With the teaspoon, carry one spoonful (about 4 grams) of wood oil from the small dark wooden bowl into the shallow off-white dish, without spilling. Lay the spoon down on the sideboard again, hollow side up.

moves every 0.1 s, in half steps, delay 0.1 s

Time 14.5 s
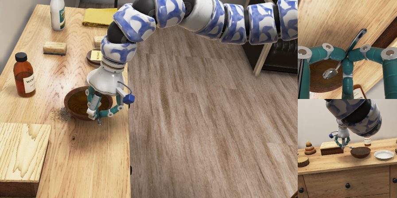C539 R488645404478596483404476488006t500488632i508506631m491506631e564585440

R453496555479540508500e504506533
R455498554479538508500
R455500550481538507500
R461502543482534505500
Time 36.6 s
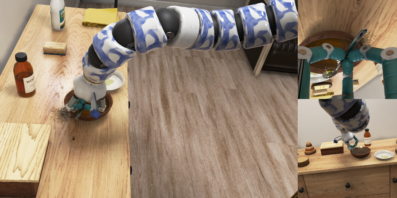C539 R476653422475593525407469519005t500488632i508506631m492506631e556585428

R525494632500500500500
R522496607494500502500
R517498577485500506500
R513496549474500510500
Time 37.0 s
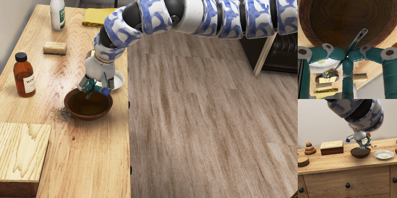C539 R480652443475594525407470519005t500488632i508506631m492506631e562584443

R509494533465500514500e548504574
R508494525462502517500e552506572
R507494523458502519500
R506492521456502519500
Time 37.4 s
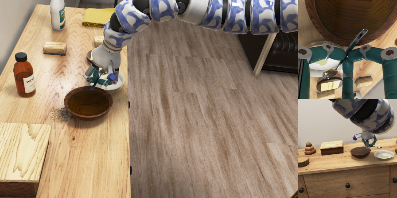C539 R482652450469595508409468525005t500488632i508506631m492506631e569585455

R508492521456502519500
R505490518456502519500
R504490516457502517500
R504490516457502517500
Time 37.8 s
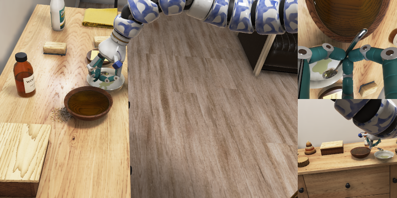C539 R483651454459590486413466535005t500488632i508506631m492506631e578588465

R504492516457504517500
R507492517457504517500
R504490516457504517500
R503488514461504515500
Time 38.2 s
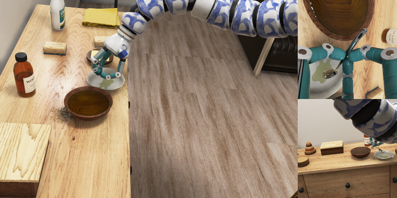C539 R483650456451580465416468545005t500488632i508506631m492506631e584592470

R502490512468504512500
R501494508479502508500
hold
hold
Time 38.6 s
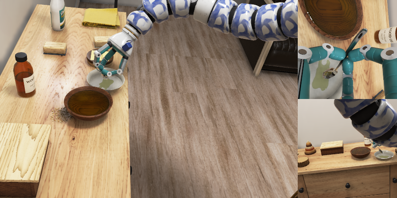C539 R484648458444567451420472552005t500488632i508506631m492506631e586596472

hold
hold
hold
hold
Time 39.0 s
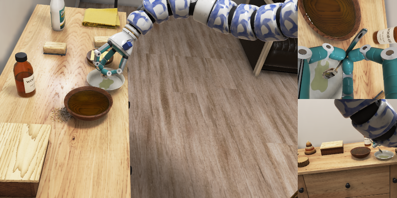C539 R484648458444566450420472553005t500488632i508506631m492506631e586597473

hold
hold
hold
hold
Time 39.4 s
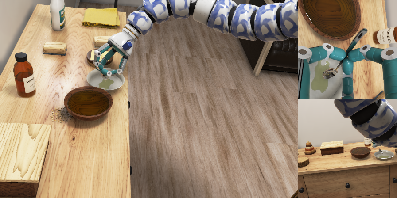C539 R484648458444566450420472553005t500488632i508506631m492506631e586597473

hold
hold
hold
hold
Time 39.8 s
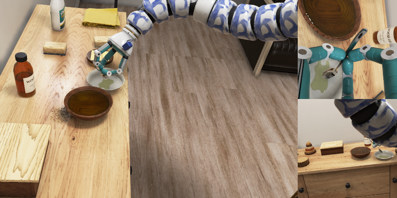C539 R484648458444566450420472553005t500488632i508506631m492506631e586597473

hold
hold
hold
hold
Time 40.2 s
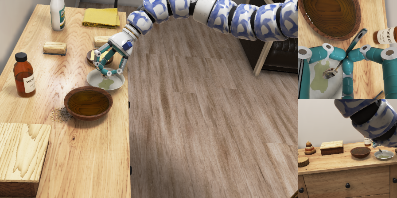C539 R484648458444566450420472553005t500488632i508506631m492506631e586597473

hold
hold
hold
hold
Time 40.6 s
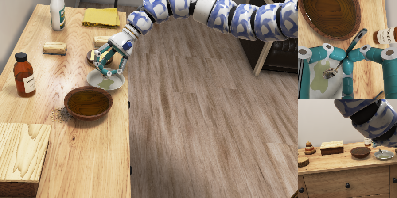C539 R484648458444566450420472553005t500488632i508506631m492506631e586597473

hold
hold
hold
hold
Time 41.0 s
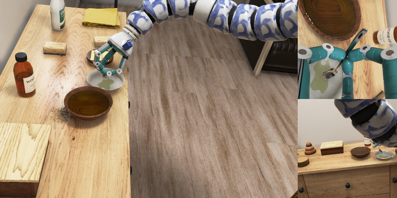C539 R484648458444566450420472553005t500488632i508506631m492506631e586597473

hold
hold
hold
hold
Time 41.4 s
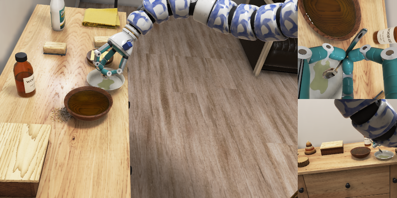C539 R484648458444566450420472553005t500488632i508506631m492506631e586597473

R500498496504500499500
R500496494509500496500
R498494490517498493500
R497494486524496491500
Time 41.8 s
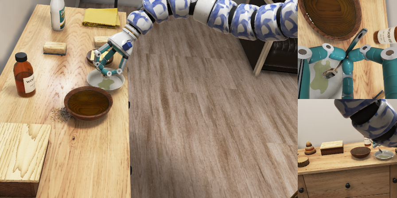C539 R484648458445568451420472552005t500488632i508506631m492506631e586596472

R495492481534496487500
R495492481538496483500e474460489
R494492479542496481500e466456485
R493490477542494481500
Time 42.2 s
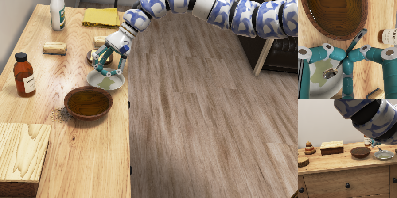C539 R483648456451579463416469545005t500488632i508506631m492506631e584592471

R495492476542494481500
R496494478542494481500
R495494472542494481500
R496492467541494484500
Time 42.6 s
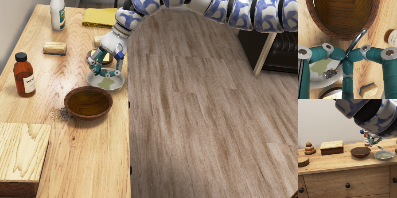C539 R483647453461590482412468535005t500488632i508506631m492506631e577585467

R498494451534494487500
R504496434526492490500
R508498411515490494500
R514502392507488495500
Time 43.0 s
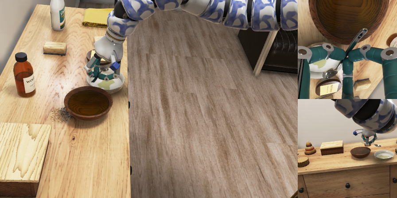C539 R482646447468595500408469525005t500488632i508506631m492506631e570582458

R514502376499486498500e493510445
R514502370496486500500e495512444
R513500368496486501500e495512444
R516502369496486500500
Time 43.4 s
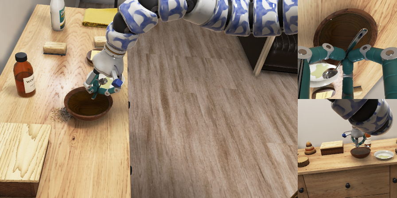C539 R485646428469595500406470517005t500488632i508506631m492506631e569584449

R514504370496486500500
R514508370497486497500
R514518370499486492500
R512528377502486484500
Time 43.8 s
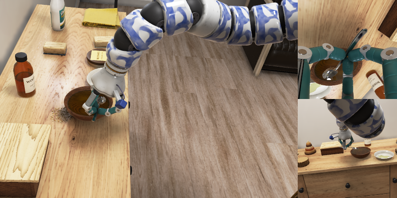C539 R487647406470595495405470510005t500488632i508506631m492506631e568587438

R511542391506486476500
R511554406508488471500
R507560431510488470500
R504562449509490473500
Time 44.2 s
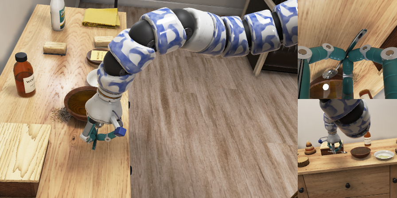C539 R489654387481598495402481502005t500488632i508506631m492506631e560588422

R503556469506492476500
R504550481505494481500
R503536490504496488500
R502522495503496492500
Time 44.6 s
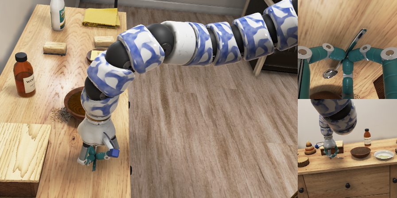C539 R490665381497600499400497497005t500488632i508506631m492506631e551588410

R504514499
hold
hold
hold
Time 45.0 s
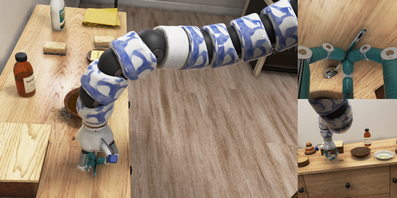C539 R490668380500600500400500495005t500488632i508506631m492506631e549588407

hold
hold
R500500500
R500504500
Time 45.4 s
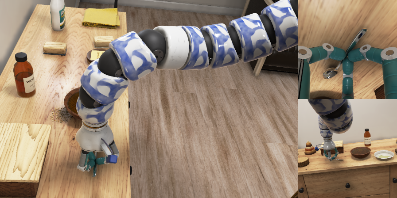C539 R490668380500600500400500495005t500488632i508506631m492506631e549588407

R500508500
R500510500500502500500
R500508500
R500508500
